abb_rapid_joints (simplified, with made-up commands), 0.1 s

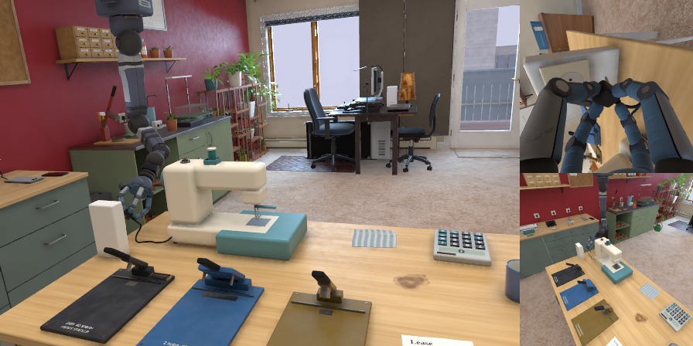R joints -54 -10 76 51 -21 -111, 358 84 870, 81 -12 -57, -29 77 -57, 34, tips 0 -21 145, 18 2 145, 0 29 148, -19 2 145. Torso joints 633. Base. Camera 1615 822 1345, -95 -18 -26, -17 98 -7
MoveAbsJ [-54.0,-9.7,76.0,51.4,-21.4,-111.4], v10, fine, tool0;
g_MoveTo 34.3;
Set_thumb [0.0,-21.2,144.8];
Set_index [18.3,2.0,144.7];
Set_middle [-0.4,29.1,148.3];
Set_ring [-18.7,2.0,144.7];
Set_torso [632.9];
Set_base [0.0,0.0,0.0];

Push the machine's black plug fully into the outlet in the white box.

MoveAbsJ [-56.0,-8.0,71.9,54.1,-18.2,-118.4], v200, fine, tool0;
g_MoveTo 19.4;
Set_thumb [0.0,8.3,126.2];
Set_index [-19.7,2.4,116.2];
Set_middle [1.6,-22.9,98.4];
Set_ring [19.3,3.0,116.7];
Set_base [-0.2,0.0,0.0];
